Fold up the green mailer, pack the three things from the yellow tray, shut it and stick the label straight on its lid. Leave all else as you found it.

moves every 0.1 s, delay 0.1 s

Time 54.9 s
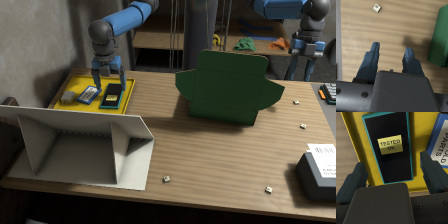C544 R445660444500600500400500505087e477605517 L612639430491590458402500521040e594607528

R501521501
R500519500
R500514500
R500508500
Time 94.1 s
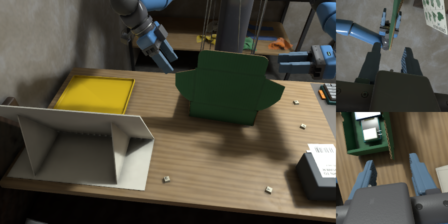C544 R503617421556582488478501402055e501584500 L577604404404517522478501402036e632584471

L501499500
hold
R503503500501500500481 L496500501
R508509500502500499500 L489501503501500500500
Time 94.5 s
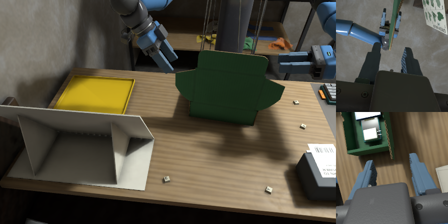C544 R503617421556582488478501402055e502585500 L577604404404517522478501402036e632584471

R512514500502500499500 L484502504502500499500
R512516499 L482503504
R511514498 L483503504
R509512499 L486502504
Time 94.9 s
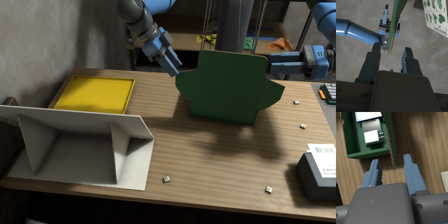C544 R508624420557582490478503402036e504586500 L570605406404518522478503402036e629586472

R506508499 L491501503
hold
hold
hold
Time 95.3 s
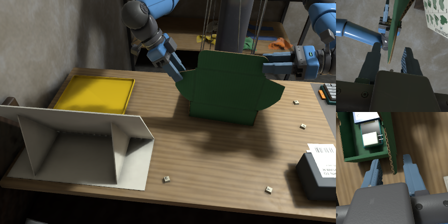C544 R510626420557582490478503402036e505586500 L567606406404518522478503402036e628586473

R500500501
hold
hold
L500499501
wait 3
R500499500500500500464 L500500500500500500464
hold
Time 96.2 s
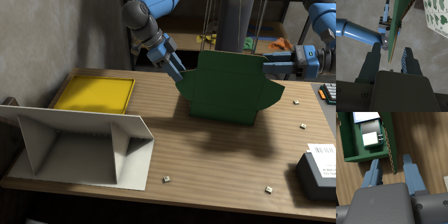C544 R510626420557582490478503402036e505586501 L567606407404518522478503402036e628586473

hold
hold
hold
hold
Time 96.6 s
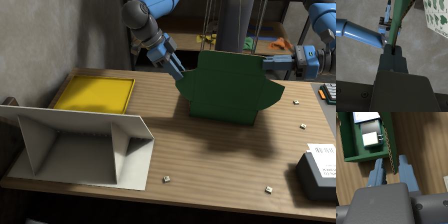C544 R510626420557582490478503402010e505586500 L567606407404518522478503402002e628586473

hold
hold
R500500501 L501499501498500501500
L501499503494500502500
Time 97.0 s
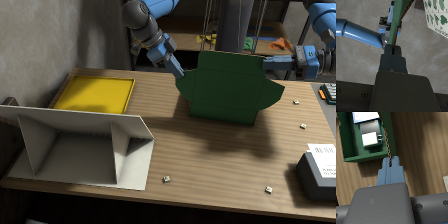C544 R510626420557582490478503402002e505586501 L567606407404518522478502402002e628586473

L501499505490500503500
L502500506486500504500
L502501507481500505500
L502501509476500506500
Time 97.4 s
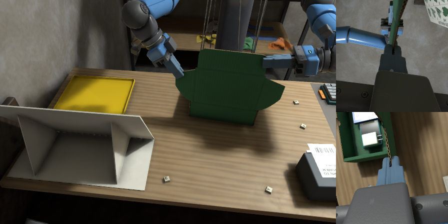C544 R510626420557582489478503402002e505586501 L568606409403518518478480404002e628590478

L502503510473500507500
L503505510470500508500
L503506510467500508500
L502508510465500508500
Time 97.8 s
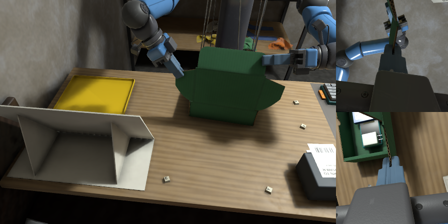C544 R510626420557582489478502402002e505586501 L569608414402514511483439423002e629596487

L502510509465500509500
L502511508464500509500
L502512506464500508500
L501513504464500508500
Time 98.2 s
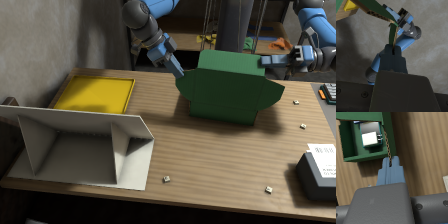C544 R510626420557582489478502402002e505586501 L570612417400507506491409459002e630598492

L501513502463500508500
L500514501463500508500
L500513499464500508500
L499513497464500508500
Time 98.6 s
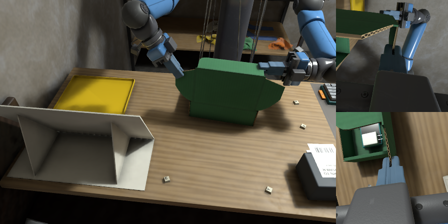C544 R510626420557582489478503402002e505586501 L570619417400496505505402518002e630598491

L499512495464500508500
L499511494465499507500
L499509494470499506500
L499506495478500505500
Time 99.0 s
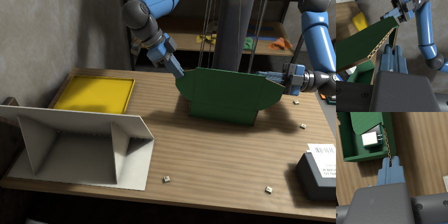C544 R510626420557582489478503402002e505586501 L569624415401488509514423563002e629591480

L499503497486500503500
hold
hold
hold
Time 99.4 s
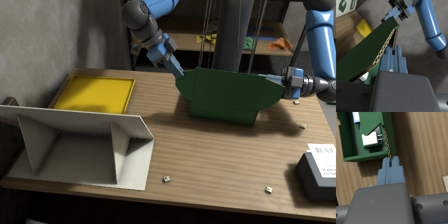C544 R510626420557582490478503402002e505586501 L569625414401487510516432571002e629587474

hold
hold
R501499501
hold
hold
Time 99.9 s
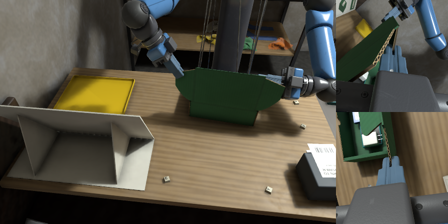C544 R510626420557582489478503403002e505586501 L569625414401487510516432571002e629587475

L501497501505500498536
L501495502511501497500
R500499502 L501494503517501496500
L502492505521500495500
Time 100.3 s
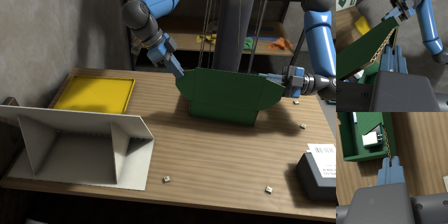C544 R510626420557582490478503403002e505586501 L569624415401489509515423562006e629590478

L504493505522500495500
L508494504521500495500
L514495502517500496500
L521495500514500497500
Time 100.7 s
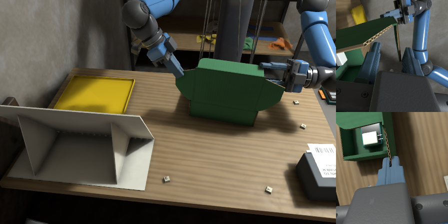C544 R510626421557582490478503402002e505587501 L572621416400494507508407535038e630595486

L532494499514501496500
L540493498513502495500
L534494495501506492500
L523496491487512489500
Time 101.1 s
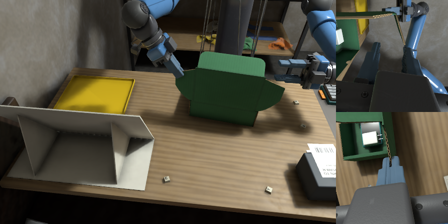C544 R510626420557582490478503403002e505586501 L588618415401502510500402519038e636595486

L511498489476516488500
L502499488469519488500
R500500500 L499499489466520487500
L499498489465520486500
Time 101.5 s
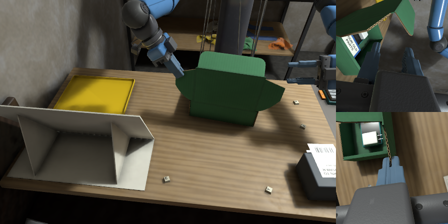C544 R510626420557582490478503402002e505586501 L590618410409529529493420559038e636584471

L500498490465520486500
L500499489465520487500
L500500489466520487500
L499500489467520487500
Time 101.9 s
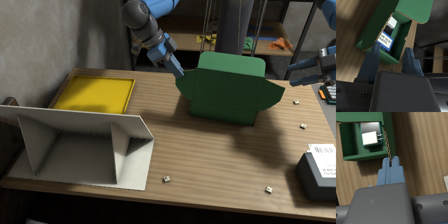C544 R510626420557582490478503403002e505586501 L590617406425559531502456590038e633581468

L497503490470518489500
L494507493475515491500
L491514498484509494500
L488518501492504497500
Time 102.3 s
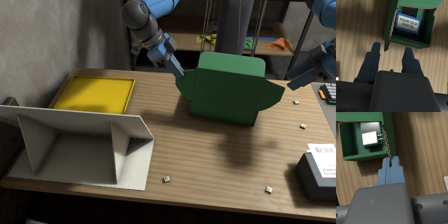C544 R510626420557582490478503403002e505586501 L588621402444581517522495597038e626584471

L489517503
L492512503
L496506502
hold
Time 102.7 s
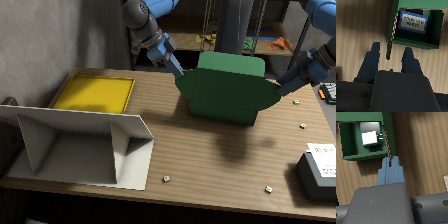C544 R510626420557582490478503402002e505586501 L584626403445582516523497597038e625586473

hold
L500499500500500500462
hold
hold
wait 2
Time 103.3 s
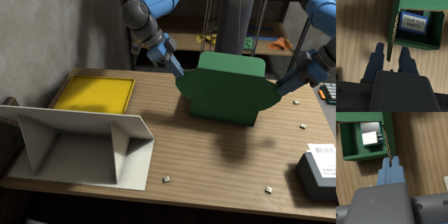C544 R510626420557582490478503402002e505586501 L584626403445582516523497597013e625585472

hold
L500500501500499500500
R500499502501504500500 L500500502500496500500
R501499504501509500500 L501500504500492500500
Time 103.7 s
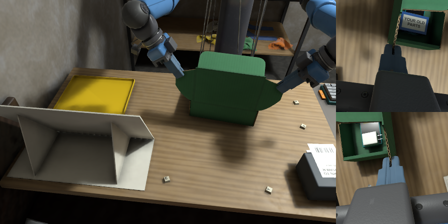C544 R510626420557582490477503403002e505587502 L584626403445582515522497598002e625586474

R502499506501514501500 L501500506500487500500
R503499508500518501500 L501500508500483499500
R505499509500522501500 L500499510500478499500
R506499510501525501500 L499499512500474499500
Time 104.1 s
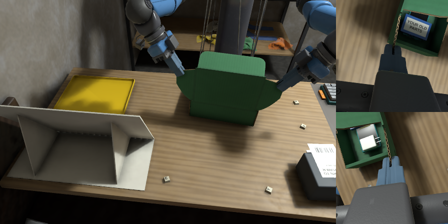C544 R511626423552582477455503411002e509595512 L584626405443582503500497600002e626594484

R508499510501529501500 L498500513500471499500
R510500509501531501500 L496500513500469499500
R511500509501532501500 L494500513500468499500
R512500507501533501500 L492500512500467498500
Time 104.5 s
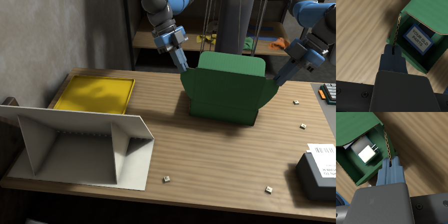C544 R514626427536583457421502439002e517602527 L583626411449583477456497590002e625602501

R513500505501534501500 L491500511500466498500
R514500504501534501500 L490500510500466499500
R514500502501533501500 L489500508500468499500
R513500501501531501500 L489500506500469499500
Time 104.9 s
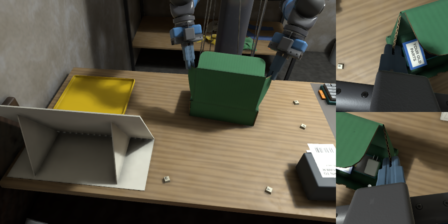C544 R519626429511583446402501481002e523605535 L580626415466584457421499561002e624605511

R512500499501528500500 L489500504500472500500
R511501499500525500500 L490501504499475500500
R509502502496519501500 L494503506496481501500
R507505507491513501500 L497505509491487503500
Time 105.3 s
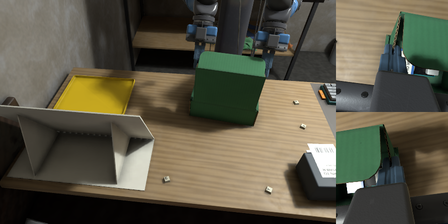C544 R525626429484583446404500528002e528605536 L575626417491583445402501518002e620605514

R505506511488506502500 L501507511489493503500
R504507513488502503500 L503507513488498503500
R503509513486499503500 L504509513486501504500
R502511514483498504500 L505511513483501504500
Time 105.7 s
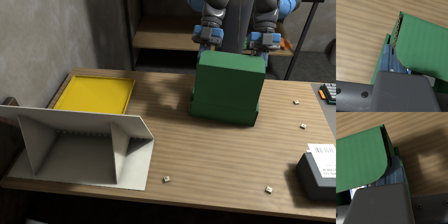C544 R527628434476571433407502536002e526607551 L575628422492571430401498510002e628607527

R502513515482499505500 L505513514481500504500
R502514515481500504500 L504514514481500504500
R501515514482500504500 L504515513481501504500
R501516512483499505500 L505515511482501503500
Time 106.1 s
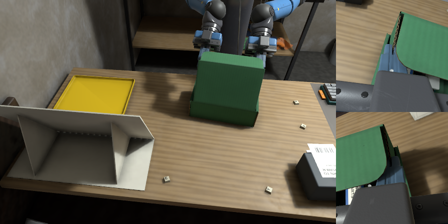C544 R528633439474550418406505533002e523607565 L576633427487551415401495512002e636607538

R501516510484499505500 L505515508483501503500
R500516509485499504500 L504515507484500503500
R500515507487499504500 L503514506486500502500
R500512506489499503500 L502511504489501502500
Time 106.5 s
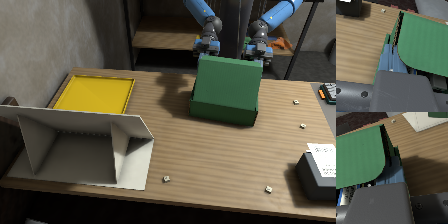C544 R529640444473523407404505529002e520606572 L578641432483524404402495516002e643606543

R500508504492499502500 L501507502492501501500
L501503501
hold
hold
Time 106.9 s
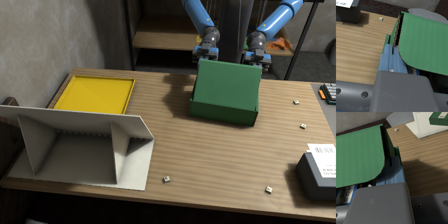C544 R529643445474514405404505527002e520606571 L578643433481514403402495519002e642606543

R499501501500500500540
R499501501500500500540
R500501501500500499540
R500501500500500499540
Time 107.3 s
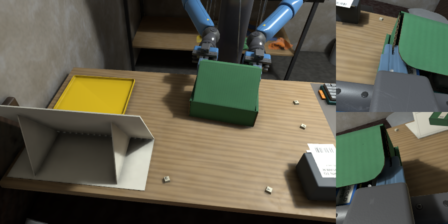C544 R529643445474514405404504527002e520606571 L578643433481514403402495519002e642606543

R500500500500500499540
R500499500500500500540
hold
hold
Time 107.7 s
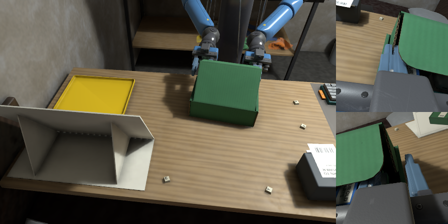C544 R529643445474514405404505527051e520606571 L578643433481515403402495519002e642606543

hold
hold
R500499503
R501498511
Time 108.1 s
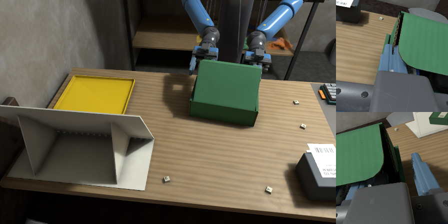C544 R529643446474514405404505527061e520606572 L578643433481515403402495519002e642606543

R502497521
R503495531
R504492533502500503500
R505489528505500509500
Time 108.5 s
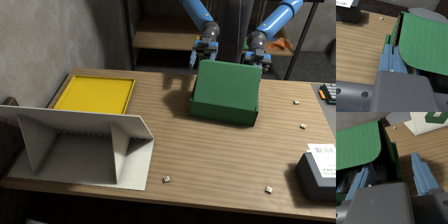C544 R530641458474515405404503527061e513603580 L578643433481515403402495519002e642606543

R505486519508500513500
R505483509509501514500
R505481502509502513500
R505481501510502512500
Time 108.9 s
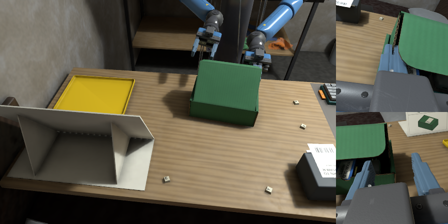C544 R532634463469521407406480527061e508601582 L578643433481515403402495518002e642606543

R505482501511501511500
R505482501513500510500
R504481501514499509500
R504481500514498509500
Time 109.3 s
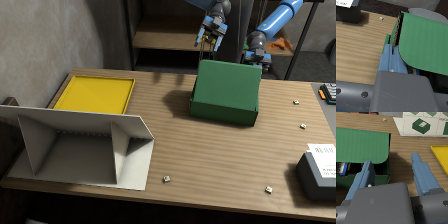C544 R534627464465532412410463523061e507602580 L578643433481515403402495519002e642606543

R506483499514497508500
R509486496515495507500
R511490492517494507500
R512497487518493508500
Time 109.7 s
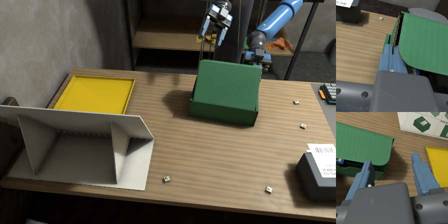C544 R538620463465546419414449508061e510604576 L578643433481515403402495518002e642606543

R513502485519490508500
R513504485520488508500
R513504485520487508500
R513505485520485507500
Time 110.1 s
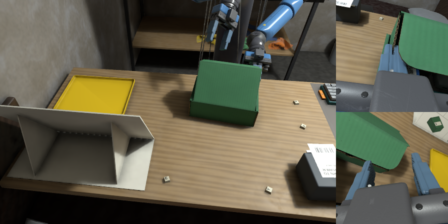C544 R544621456471567432424441475061e522607561 L578643433481515403402495519002e642606543

R513505485520482506500
R513505485520480506500
R512505485520478506500
R512505485520476505500
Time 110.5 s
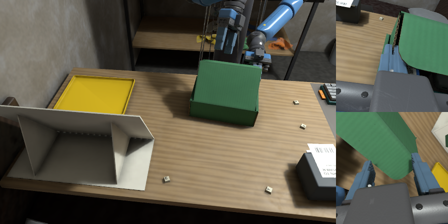C544 R550624449482583448443448437061e530607546 L578643433481515403402495519002e642606543

R511508485521474503500
R509515486523473503500
R505517489519478502500
R501515493510489501500
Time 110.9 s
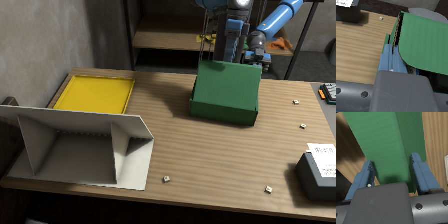C544 R554629443493596471474471408061e534603530 L578643433481515403402495519002e642606543

R499511497
hold
R500501501
hold
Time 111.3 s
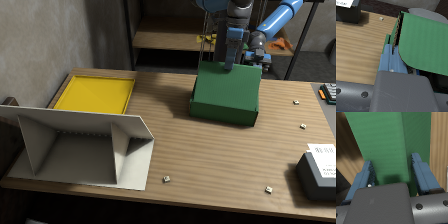C544 R553632442493596473477472407062e534603529 L578643433481514403402495518002e642606543

hold
L500500500499500500518
hold
hold
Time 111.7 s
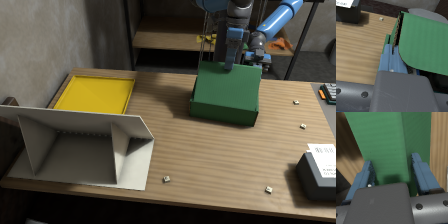C544 R553632442493596473477472407061e534603529 L578643433481514403402495519002e642606543

hold
hold
hold
hold
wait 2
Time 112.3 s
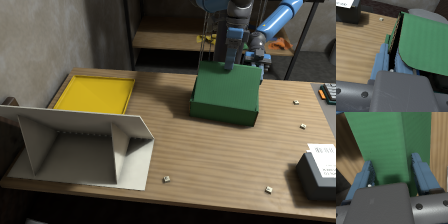C544 R553632442493596473477472407061e534603529 L578643433481514403402495519020e642606543

hold
L501499503
L503498508
L507498513501500500500
L513497515
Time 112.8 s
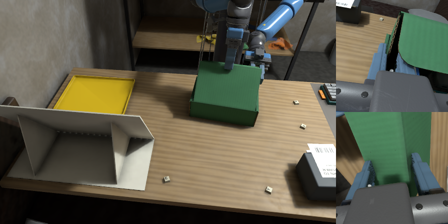C544 R553632442493596473476472407061e534603529 L579643436481514403402495518020e645605545

L517500510503502498500
L516504497507504496500
L515508488510506495500
L508510486509506496500
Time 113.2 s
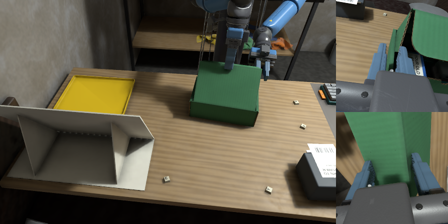C544 R553632442493596473476472407062e534603529 L586644437478522405403498522020e646604552

L499514487506504497500
L495515491503502498500
L497512497
L499507500
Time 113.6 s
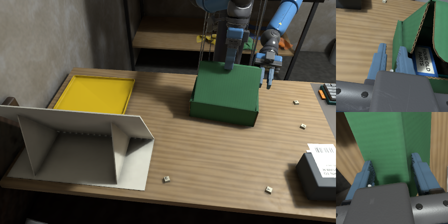C544 R553632442493596473476472407062e534603529 L586649432474530408404499527020e642605550

R500500500
L500504501
hold
hold
R500506498498499500500
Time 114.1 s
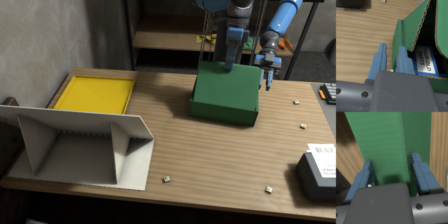C544 R553632442493596473476472407061e534603529 L586650433474530408404499527020e642605549

R499513496495499501500
R498518494495500501500
R497519492495500501500
R497518489500500500500
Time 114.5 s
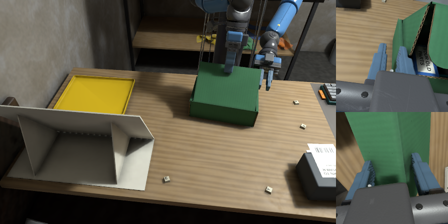C544 R553636441492594468477467408062e533604532 L586650433474529408404499527020e642605549

R497517489506500499500
R497515490
R498513494
R500512500496500501500
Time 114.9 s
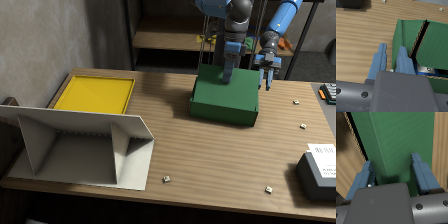C544 R552644437493595471477470407062e533603529 L586650432474529408404499527020e642605549

R501512505491500502500
R502508509496500501500
R503502511507500498500
R503501510514500496500
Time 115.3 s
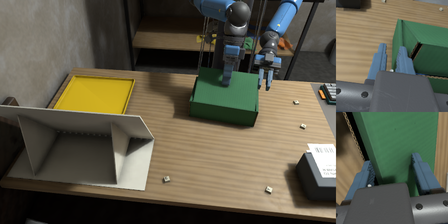C544 R553647439492593465478464409063e533604533 L586650433474529408404499527020e642605549

R502504508516500496500
R502507506515500497500
R501509505513500497500
R501510504510500497500 L501504501501500499500
